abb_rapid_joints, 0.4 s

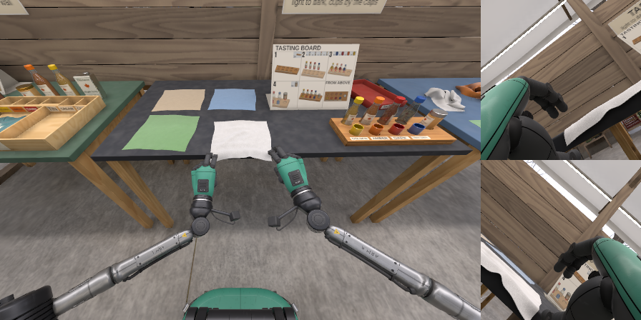R joints 12 48 -43 118 -76 -35 101, 521 -117 47, 86 16 -48, 43 27 86, 50, tips 15 14 124, 24 79 125, 6 79 125, -10 40 66, -21 40 59. L joints 21 35 -58 102 -83 -58 112, 542 98 1, 91 -3 -41, -41 -1 -91, 50, tips 15 -14 124, 23 -79 125, 6 -79 125, -10 -41 66, -21 -39 60. Torso joints 219. Base. Head 0 38. Camera 152 0 448, 68 0 -73, 0 -100 0
T_ROB_R: MoveAbsJ [12.1,48.1,-42.9,118.5,-76.1,-34.7,101.5], vmax, fine, tool0;
T_ROB_R: g_MoveTo 49.8;
T_ROB_R: Set_thumb [15.2,14.4,124.4];
T_ROB_R: Set_index [23.7,79.1,125.3];
T_ROB_R: Set_middle [6.0,79.3,125.1];
T_ROB_R: Set_ring [-10.3,39.9,66.0];
T_ROB_R: Set_little [-21.4,39.5,59.4];
T_ROB_L: MoveAbsJ [21.3,34.8,-57.7,102.1,-83.1,-57.7,112.2], vmax, fine, tool0;
T_ROB_L: g_MoveTo 49.9;
T_ROB_L: Set_thumb [15.2,-14.4,124.2];
T_ROB_L: Set_index [23.5,-79.4,125.4];
T_ROB_L: Set_middle [6.3,-79.2,125.3];
T_ROB_L: Set_ring [-9.8,-40.5,66.1];
T_ROB_L: Set_little [-20.9,-39.3,59.8];
Set_torso [219.1];
Set_base [0.0,0.0,0.0];
Set_head [0.0,38.1];

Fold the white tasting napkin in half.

T_ROB_R: MoveAbsJ [9.4,46.5,-41.8,118.0,-72.9,-39.4,111.6], vmax, fine, tool0;
T_ROB_R: g_MoveTo 49.3;
T_ROB_R: Set_thumb [14.5,14.6,124.2];
T_ROB_R: Set_index [23.6,79.1,125.1];
T_ROB_R: Set_middle [6.0,78.6,125.1];
T_ROB_R: Set_ring [-9.9,39.7,66.3];
T_ROB_R: Set_little [-21.2,39.5,59.4];
T_ROB_L: MoveAbsJ [21.3,34.7,-57.7,102.1,-83.1,-57.7,112.2], vmax, fine, tool0;
T_ROB_L: g_MoveTo 50.3;
T_ROB_L: Set_thumb [14.9,-13.9,124.1];
T_ROB_L: Set_index [23.5,-79.6,125.4];
T_ROB_L: Set_middle [6.3,-79.3,125.9];
T_ROB_L: Set_ring [-9.9,-40.6,66.1];
T_ROB_L: Set_little [-21.4,-39.1,59.0];
Set_base [-0.2,0.1,0.0];
